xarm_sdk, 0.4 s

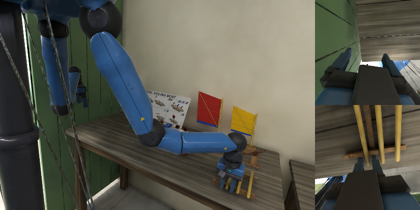R 507 -480 24, 17 5 -98, 26 -97 0, 28. L 304 501 173, 22 7 -97, 1 -100 -7, 94. Base. Camera -177 -715 529, 68 68 -26, 72 -69 7
right.set_servo_cartesian([507.2, -479.6, 24.1, -179.9, -10.3, 14.9])
right.set_gripper_position(251)
left.set_servo_cartesian([303.9, 500.9, 173.0, -175.9, -12.9, -0.1])
left.set_gripper_position(850)
base.move(0.0, 0.0, 0.0)

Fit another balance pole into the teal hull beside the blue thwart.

right.set_servo_cartesian([507.0, -478.9, 24.7, -180.2, -10.3, 14.6])
right.set_gripper_position(0)
left.set_servo_cartesian([303.7, 500.8, 173.0, -175.9, -12.9, -0.1])
